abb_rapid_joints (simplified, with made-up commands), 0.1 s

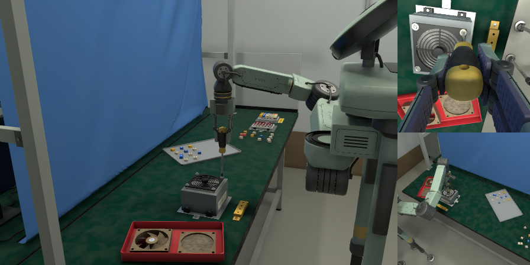R joints 90 111 -70 103 -64 103 105, 598 -240 266, 0 0 -100, -100 -10 0, 30. Torso joints 606. Base. Camera 240 1002 712, 32 -89 -31, -94 -34 -2
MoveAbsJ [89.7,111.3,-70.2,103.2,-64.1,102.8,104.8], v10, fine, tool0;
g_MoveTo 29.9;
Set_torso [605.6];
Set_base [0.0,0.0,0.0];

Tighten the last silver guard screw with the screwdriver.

MoveAbsJ [89.5,111.1,-70.1,103.1,-64.3,103.0,103.1], v10, fine, tool0;
g_MoveTo 20.8;
Set_base [-0.1,0.0,0.0];
